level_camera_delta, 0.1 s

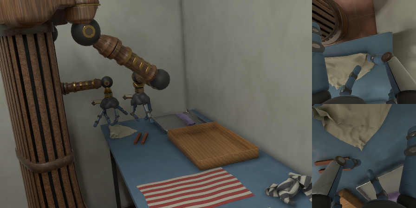R -144 636 2007, 0 100 0, 89 0 46, 31, tips 0 -26 178, 145 0 159, 0 25 178, -144 0 159. L -367 679 2129, 0 100 0, -76 0 65, 33, tips 0 27 179, 145 0 158, 0 -26 179, -146 0 157. Base. Camera 725, -2 26 97, 100 8 0

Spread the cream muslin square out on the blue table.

R494499500500486500502t500499501i500500499m500502501r497500497 L501488501500500500503t500501500i500500500m500498500r500500500 B500500500
